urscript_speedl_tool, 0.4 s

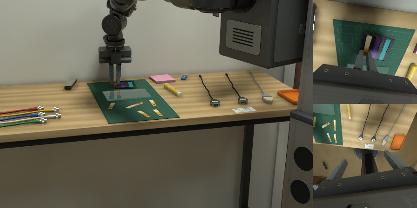R 230 248 1592, 0 100 0, 81 0 58, 110. L -139 529 1770, -1 100 6, 99 0 16, 11. Base. Camera 555, 0 33 94, 100 -1 0

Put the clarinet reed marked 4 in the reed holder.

speedl(in_tool([0.000, 0.000, 0.000, 0.00, 0.00, 0.00]), a=5) # right
rq_move(0) # right
speedl(in_tool([-0.001, 0.003, 0.010, 0.00, 0.00, 0.00]), a=5) # left
rq_move(235) # left
set_base([0.000, 0.000, 0.000])
